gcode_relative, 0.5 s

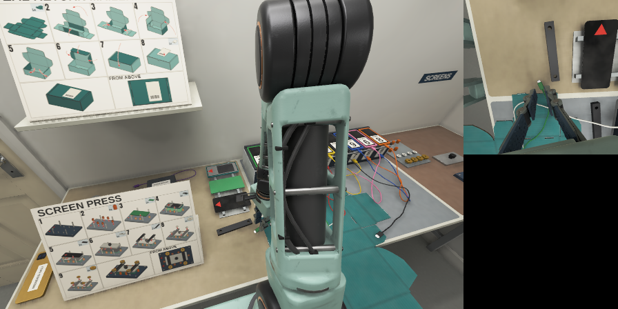R 319 -77 56, 0 0 -100, 98 21 0, 21. Base. Camera 1 114 698, 73 -19 -65, -25 -97 0

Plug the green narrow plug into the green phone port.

G91 G1 X-0.2 Y0.5 Z-32.9 A-0.1 B0.0 C-4.0 S0.0
